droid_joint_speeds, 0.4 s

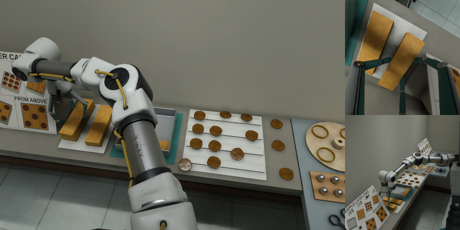R joints 103 -18 -105 58 105 -79 -10, 601 255 850, 0 0 -100, 11 99 0, 71, tips 0 -43 199, 35 22 199, -35 21 199. Torso joints 277. Base. Camera 8 -210 1610, 64 9 -77, 11 -99 -2

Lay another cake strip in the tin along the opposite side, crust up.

[0.02, 0.00, 0.02, 0.00, 0.00, -0.02, 0.00, 0.69, 0.000, 0.000, 0.000, 0.000, 0.000, 0.000, 0.000, 0.000, 0.000, 0.000, 0.000, 0.000, 0.000]
